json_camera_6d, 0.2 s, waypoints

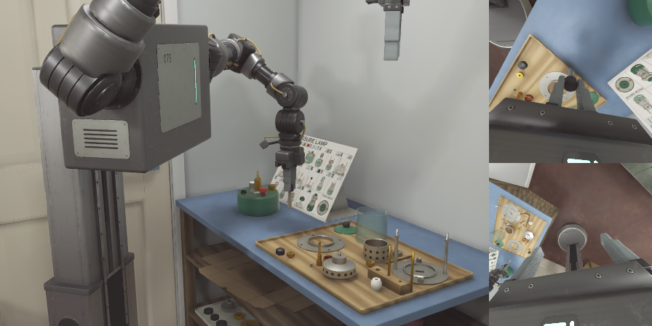R 243 -183 888, 2 97 23, -28 23 -93, 110. L 144 74 1720, 2 97 23, 53 -21 83, 23. Base. Camera 639, -2 -97 -23
{"right": {"position": [0.243, -0.183, 0.888], "rotation": [0.959, 0.051, -0.279, -0.283, 0.227, -0.932], "gripper": 0.110}, "left": {"position": [0.144, 0.074, 1.720], "rotation": [-0.850, -0.108, 0.515, 0.526, -0.206, 0.825], "gripper": 0.023}, "base": [0.000, 0.000, 0.000]}

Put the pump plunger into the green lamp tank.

{"right": {"position": [0.243, -0.184, 0.888], "rotation": [0.959, 0.050, -0.279, -0.283, 0.227, -0.932], "gripper": 0.110}, "left": {"position": [0.110, 0.056, 1.774], "rotation": [-0.864, -0.103, 0.493, 0.503, -0.208, 0.839], "gripper": 0.000}, "base": [0.000, 0.000, 0.000]}
